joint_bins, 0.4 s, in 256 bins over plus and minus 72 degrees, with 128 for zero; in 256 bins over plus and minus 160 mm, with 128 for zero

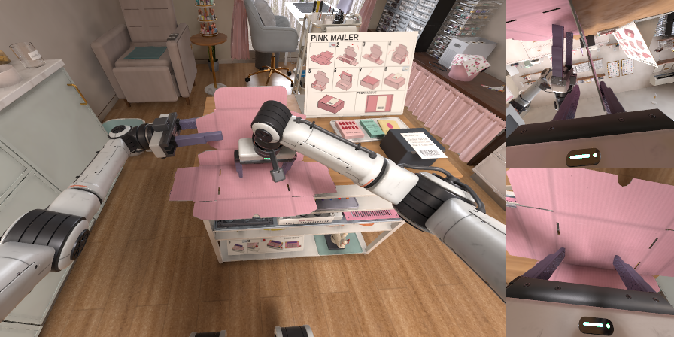R joints 60 16 -64 90 42 -95 60, 551 -54 718, 35 0 -94, -1 100 0, 120. L joints 51 15 -22 37 122 -90 -97, 595 65 852, 0 -99 10, 100 1 6, 50. Torso joints 214. Base. Head -3 48. Camera 148 -4 1182, 67 -4 -74, -5 -100 0

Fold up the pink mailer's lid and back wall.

128 128 128 128 128 128 128 239 121 138 131 140 133 132 133 99 129 128 128 128 128 128
